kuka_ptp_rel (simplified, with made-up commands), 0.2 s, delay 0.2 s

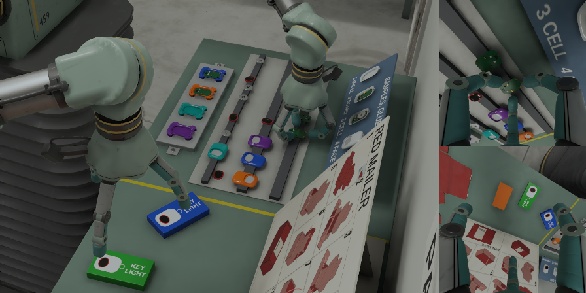R joints 114 64 -99 96 -123 126 78, 464 -411 220, 0 0 -100, 0 100 0, 142, tips 0 -82 147, 71 41 147, -71 41 147. L joints 82 16 -91 67 -128 101 20, 595 92 3, 0 0 -100, 100 -1 0, 38, tips 0 27 132, 23 -13 133, -23 -13 133. Torso joints 294. Camera 821 -1009 946, -26 70 -66, 93 36 2

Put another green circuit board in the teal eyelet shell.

L: GRIP(29.2)
L: SET_thumb({thumb_x 0.0, thumb_y -4.5, thumb_z 0.1})
L: SET_index({index_x -3.8, index_y 2.5, index_z 0.1})
L: SET_middle({middle_x 4.0, middle_y 2.0, middle_z 0.2})
